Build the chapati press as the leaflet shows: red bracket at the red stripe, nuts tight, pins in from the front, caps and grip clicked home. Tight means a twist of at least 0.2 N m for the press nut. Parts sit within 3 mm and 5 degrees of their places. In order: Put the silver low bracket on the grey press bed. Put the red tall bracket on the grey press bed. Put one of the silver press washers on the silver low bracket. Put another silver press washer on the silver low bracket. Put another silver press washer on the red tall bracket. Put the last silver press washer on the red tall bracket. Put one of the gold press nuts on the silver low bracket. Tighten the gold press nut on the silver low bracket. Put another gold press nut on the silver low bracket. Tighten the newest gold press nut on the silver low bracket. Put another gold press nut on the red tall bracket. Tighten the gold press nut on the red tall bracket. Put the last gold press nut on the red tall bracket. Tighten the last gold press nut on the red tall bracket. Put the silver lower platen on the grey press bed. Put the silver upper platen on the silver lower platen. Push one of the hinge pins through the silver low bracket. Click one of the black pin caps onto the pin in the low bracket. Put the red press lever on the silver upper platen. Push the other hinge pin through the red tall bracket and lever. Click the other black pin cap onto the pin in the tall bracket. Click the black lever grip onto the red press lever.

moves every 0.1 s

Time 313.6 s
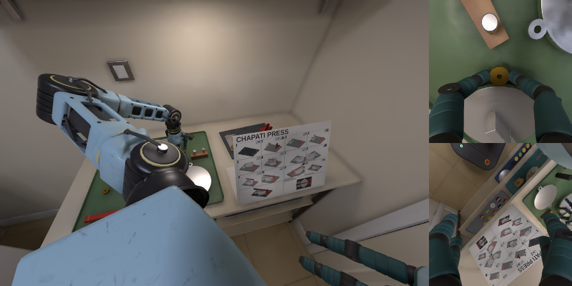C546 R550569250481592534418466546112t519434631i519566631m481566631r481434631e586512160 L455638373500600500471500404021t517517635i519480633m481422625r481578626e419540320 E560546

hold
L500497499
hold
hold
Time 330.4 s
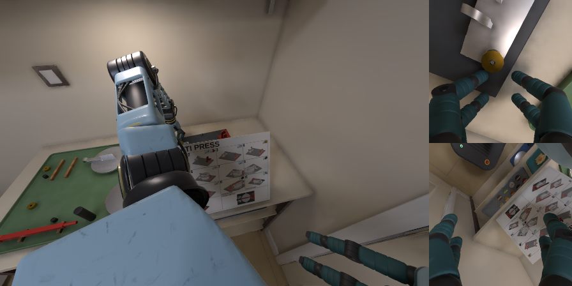C546 R550569250481592534418466546112t519434631i519566631m481566631r481434631e586512159 L444645396501600501426501433030t518522631i519476631m481475631r481524631e450533343 E560546

L518498466
L524500480
L533499507i500509499
L524499525i500506499
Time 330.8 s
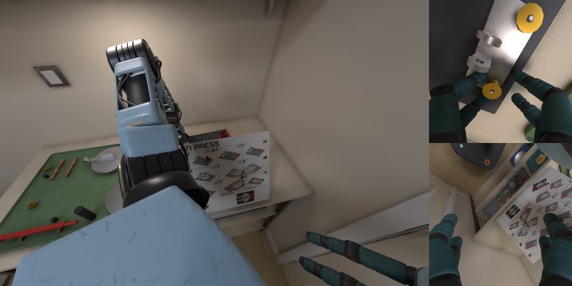C546 R550569250481592534418466546112t519434631i519566631m481566631r481434631e586512160 L452645390500600501426501433034t519524631i519474631m481475631r481524631e453529343 E560546

L503500527i500502499
L485500527
L480499531i500499500
L473499521
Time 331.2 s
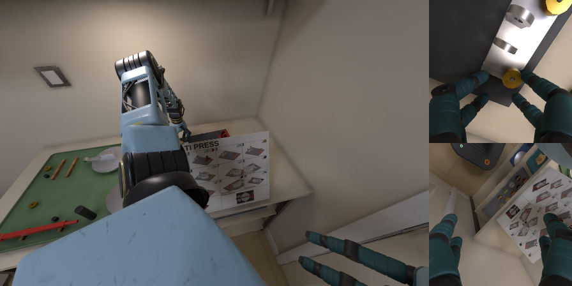C545 R550569250481592534418466546112t519434631i519566631m481566631r481434631e585512161 L451644400500600499426500433041t520533632i519476631m481475631r481524631e452536346 E560546

L466501495t499489499
L475501475t499492499
L497498470t500498500
L514496469t500501500
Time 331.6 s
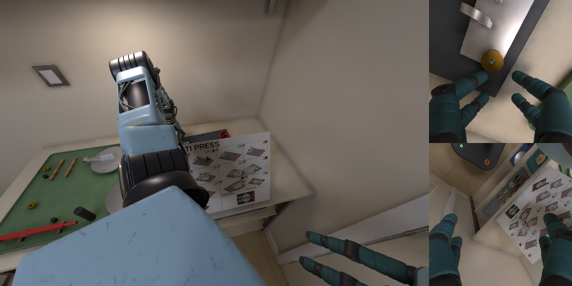C546 R550569250481592534418466546112t519434631i519566631m481566631r481434631e586512159 L444645395501600500426501433031t518522631i519476631m481475631r481524631e451533343 E560546

L518497466
L525500480
L533500506i500509499e510505505
L524499525
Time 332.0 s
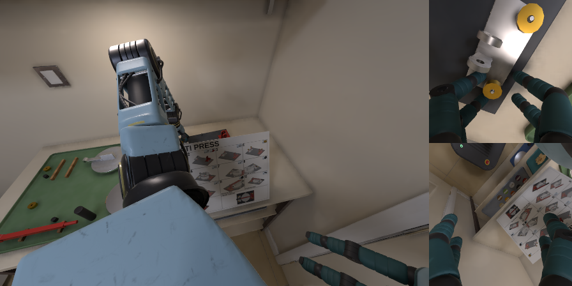C546 R550569250481592534418466546112t519434631i519566631m481566631r481434631e586512160 L452645390500600501426501433034t518524631i519474631m481475631r481524631e454529344 E560546

L502500528i500502500
L485500528
L481499531i500499500
L474499520
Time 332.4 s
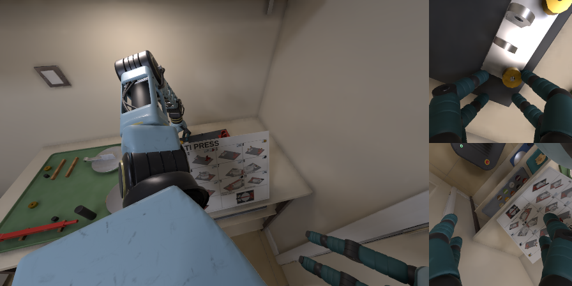C545 R550569250481592534418466546112t519434631i519566631m481566631r481434631e586512161 L451644400500600499426500433041t519533632i519476631m481475631r481524631e452536346 E560546

L466501495t499489499
L475501475t500491499
L497498470t500498500
L514496469t500501500
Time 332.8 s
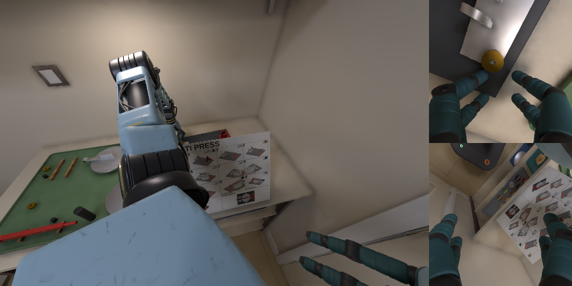C546 R550569250481592534418466546112t519434631i519566631m481566631r481434631e586512159 L444645396501600500426501433030t519522631i519476631m481475631r481524631e451533343 E560546

L518497466
L524500480
L533500506i500509499
L524499525
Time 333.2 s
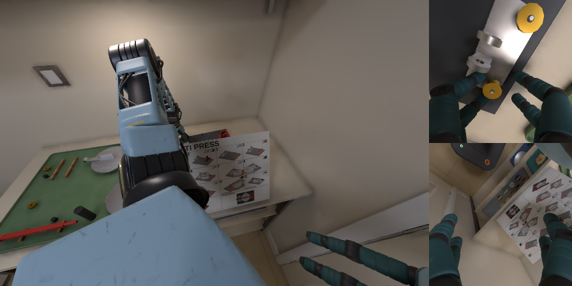C546 R550569250481592534418466546112t519434631i519566631m481566631r481434631e586512160 L452644390500600501426501433034t519524631i519474631m481475631r481524631e455528344 E560546

L503500527i500502500
L486500528
L480499531i500499500
L473499520t499494499
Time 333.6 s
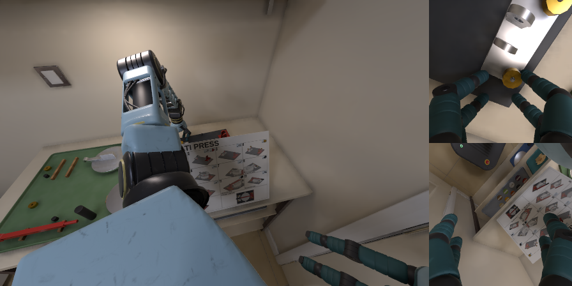C545 R550569250481592534418466546112t519434631i519566631m481566631r481434631e585512161 L451644400500600499426500433041t519534632i519477631m481475631r481524631e454536347 E560546

L465501495t499488498
L475500475t499491499
L497498470t500498500
L514496469t500501500
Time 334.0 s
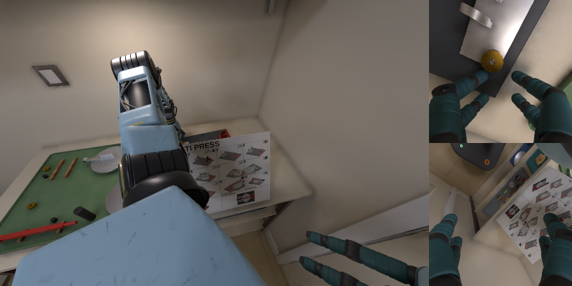C546 R550569250481592534418466546112t519434631i519566631m481566631r481434631e586512159 L444645395501600500426501433030t518522631i519476631m481475631r481524631e452533343 E560546

L519498466
L525500480i500505499
L533500506i500509498
L524499525i500505499
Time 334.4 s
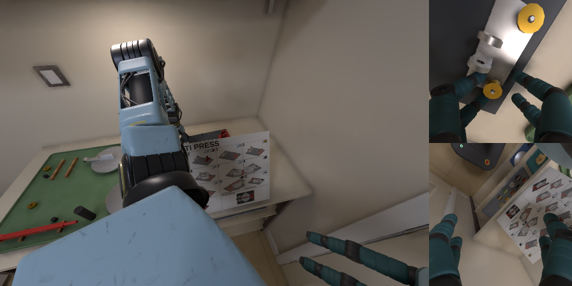C546 R550569250481592534418466546112t519434631i519566631m481566631r481434631e586512160 L452644390500600501426501433033t518524631i519475631m481475631r481524631e456528344 E560546

L502500527i500501500
L485500528
L481499532
L485499532
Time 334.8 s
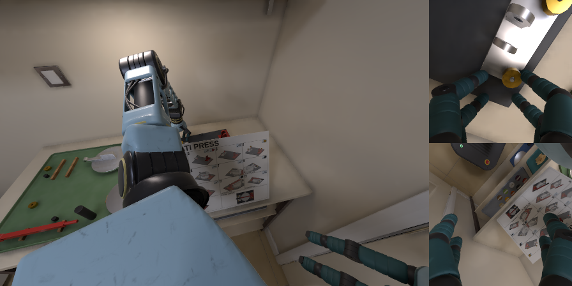C545 R550569250481592534418466546112t519434631i519566631m481566631r481434631e585512161 L451644400500600499426500433042t519534632i519476631m481475631r481524631e455536347 E560546

L493500522t499488499
L498501509t499490499
Lt500498500
Lt500501500
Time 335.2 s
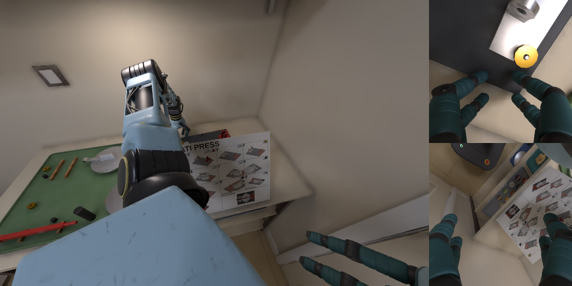C546 R550569250481592534418466546112t519434631i519566631m481566631r481434631e586512159 L450645404500600500426500433030t518522631i519476631m481475631r481524631e454540346 E560546

hold
hold
Lt500501500
L499500500
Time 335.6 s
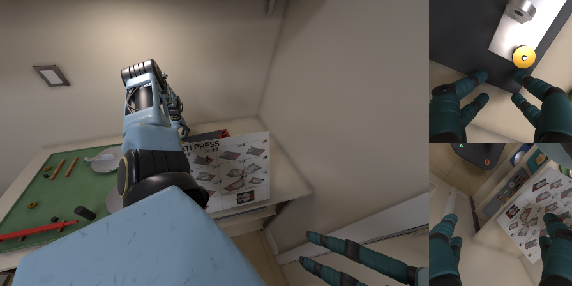C546 R550569250481592534418466546112t519434631i519566631m481566631r481434631e586512159 L450645405500600500426500433032t518524631i519476631m481475631r481524631e454540346 E560546

hold
hold
hold
hold
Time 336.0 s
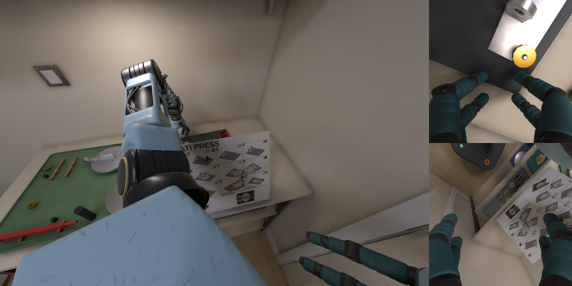C546 R550569250481592534418466546112t519434631i519566631m481566631r481434631e586512159 L449645405500600500426501433033t518524631i519476631m481475631r481524631e454540346 E560546

hold
L484499482
L471499467
L481498463500500500500
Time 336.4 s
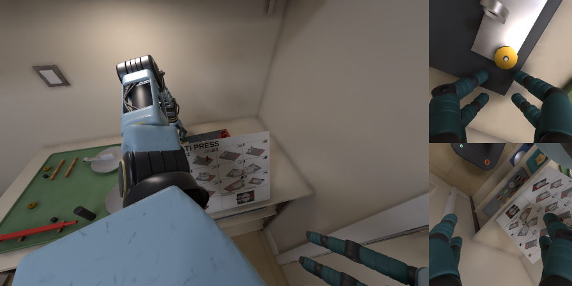C546 R550569250481592534418466546112t519434631i519566631m481566631r481434631e586512159 L444645399500600501426501433033t518524631i519476631m481475631r481524631e453537345 E560546

L502498468
L516498469
L520499469
L527499486i500507499
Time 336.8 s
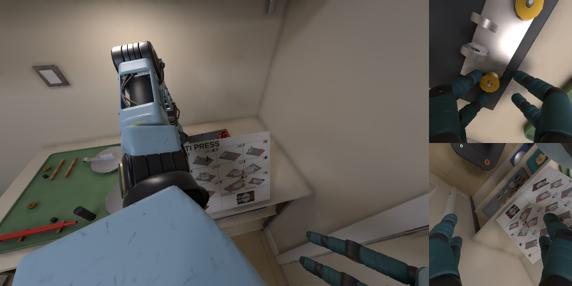C546 R550569250481592534418466546112t519434631i519566631m481566631r481434631e586512159 L448645389500600501426500433038t518524631i519470632m481475631r481524631e454529343 E560546

L532498510i500510498
L518499525i500505499
L496501527i500501500
L482501529
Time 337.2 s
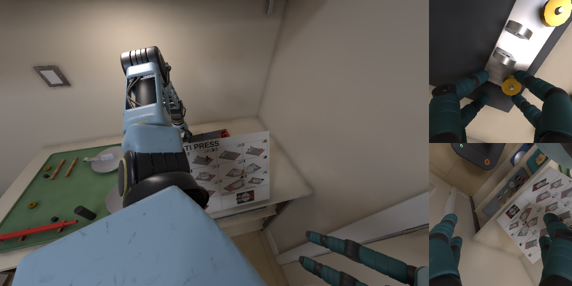C546 R550569250481592534418466546112t519434631i519566631m481566631r481434631e585512160 L453645396500600499426499433036t519528632i519476631m481475631r481524631e457532346 E560546

L478499530
L472500512t499493499
L468500487t500491499
L482499472t500496500
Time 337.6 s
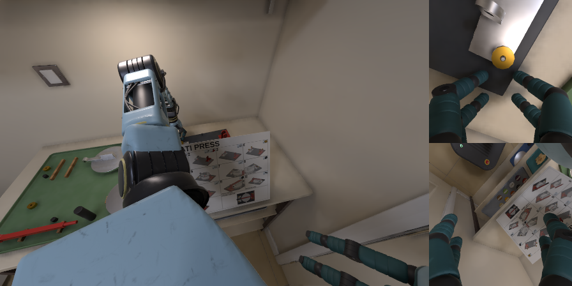C546 R550569250481592534418466546112t519434631i519566631m481566631r481434631e586512159 L444645398500600500426500433032t518524631i519476631m481475631r481524631e454536345 E560546

L504497470t500499500
L517497469t500501500
L521499468
L527500487
